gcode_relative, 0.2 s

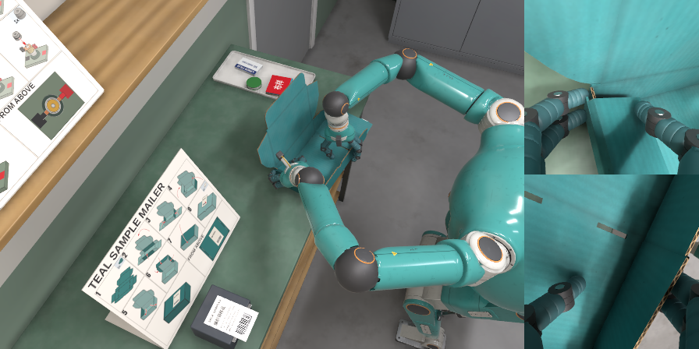R 501 -64 26, -18 -5 -98, -94 -27 19, 53, tips 0 -34 145, 12 37 147, -12 35 147. L 645 79 56, 51 -49 -71, -49 -84 24, 45, tips 0 32 145, 12 -30 146, -12 -32 146. Base. Camera 338 827 1199, 26 -51 -82, -91 -41 -4

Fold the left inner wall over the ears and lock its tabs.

T1 G91 G1 X0.0 Y0.0 Z0.0 A0.0 B0.0 C0.0 S60.5
T1 M100 (index) 0.0 -1.0 -0.5
T2 G91 G1 X2.7 Y0.1 Z-0.3 A0.0 B-0.1 C-1.0 S29.6
T2 M100 (thumb) 0.0 1.0 0.5
T2 M100 (middle) 0.0 0.0 0.9
